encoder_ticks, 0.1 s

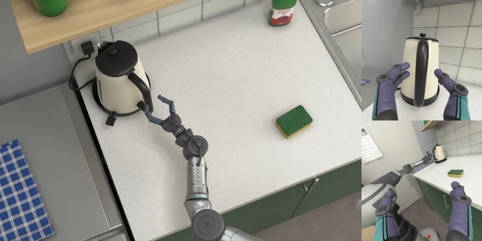R joints 124 37 45 74 30 -83 5, 360 -88 1121, -28 96 -7, 92 25 -29, 83, tips 0 -50 96, 8 49 97, -8 49 97. L joints 127 96 54 70 164 -42 -172, 288 694 1077, 41 90 14, 91 -41 -2, 37, tips 0 25 96, 8 -23 97, -8 -23 97. Torso joints 287. Camera -338 330 2589, 37 17 -91, 40 -92 -1
3457,2473,2561,2886,2385,1098,2104,83,0,-50,96,8,49,97,-8,49,97,3491,3137,2665,2846,3911,1572,96,37,0,25,96,8,-23,97,-8,-23,97,287

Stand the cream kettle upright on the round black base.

3457,2473,2561,2887,2385,1098,2104,83,0,-50,96,8,49,97,-8,49,97,3486,3080,2615,2747,3908,1613,173,40,0,26,96,8,-25,97,-8,-25,97,287
